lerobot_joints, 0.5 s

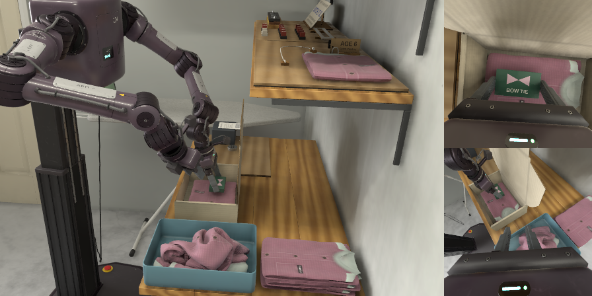R joints 62 76 -79 102 -46 18 47, 487 -255 257, 23 60 -77, 93 -36 0, 32. L joints 51 23 -90 81 -51 -49 139, 481 64 59, 34 6 -94, 14 -99 -1, 93. Torso joints 922. Base. Camera 775 -1262 798, -19 89 -41, 98 22 2
{"right_j1.pos": 61.5, "right_j2.pos": 75.9, "right_j3.pos": -79.4, "right_j4.pos": 102.3, "right_j5.pos": -45.7, "right_j6.pos": 17.9, "right_j7.pos": 47.2, "right_grip.pos": 29, "left_j1.pos": 51.1, "left_j2.pos": 22.9, "left_j3.pos": -90.0, "left_j4.pos": 80.5, "left_j5.pos": -51.3, "left_j6.pos": -48.7, "left_j7.pos": 138.7, "left_grip.pos": 85, "t1.pos": 921.9, "forward.pos": 0.0, "left.pos": 0.0, "turn_left.pos": 0.0}

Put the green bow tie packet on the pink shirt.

{"right_j1.pos": 61.6, "right_j2.pos": 75.9, "right_j3.pos": -79.4, "right_j4.pos": 102.2, "right_j5.pos": -45.7, "right_j6.pos": 18.0, "right_j7.pos": 47.2, "right_grip.pos": 29, "left_j1.pos": 50.3, "left_j2.pos": 22.2, "left_j3.pos": -91.3, "left_j4.pos": 78.2, "left_j5.pos": -47.7, "left_j6.pos": -47.7, "left_j7.pos": 136.3, "left_grip.pos": 99, "t1.pos": 921.9, "forward.pos": 0.0, "left.pos": -0.1, "turn_left.pos": 0.0}
